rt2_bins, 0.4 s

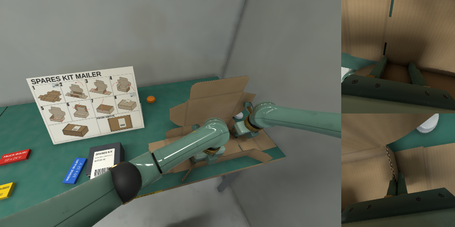R 524 -311 828, 26 7 -96, 27 -96 0, 2. L 395 -133 819, 0 1 -100, 24 -97 -1, 60. Base. Head 0 47. Camera 144 0 1380, 68 0 -73, 0 -100 0

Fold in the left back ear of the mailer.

0 128 128 128 128 128 128 255 127 128 128 128 128 129 116 128 128 128 128 128
